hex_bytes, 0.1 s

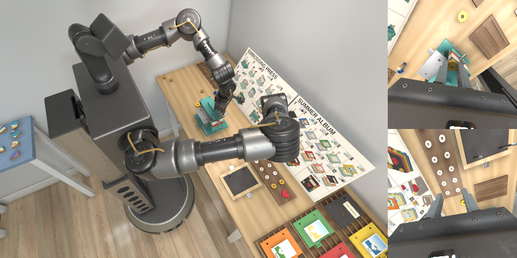R 286 874 482, -1 100 0, -94 0 -34, 46. L 119 875 666, 0 100 0, -55 -1 -84, 22. Base. Camera 1027, -3 84 54, 100 4 0

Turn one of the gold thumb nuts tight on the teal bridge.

8008008008008008009597FF80080780C801ACEDEE800800800
